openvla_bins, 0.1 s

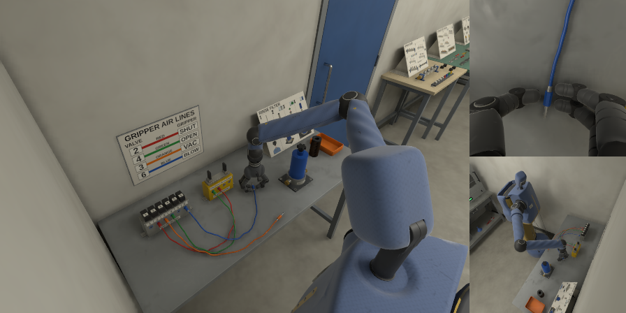R 104 176 1493, 1 77 64, -97 16 -17, 23, tips 0 -24 159, 15 21 160, -15 22 161. Base. Camera 1098, -1 -77 -64

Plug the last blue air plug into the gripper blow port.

128 129 128 128 129 129 32 128 130 128 128 127 128 128 127 127 128 128 128
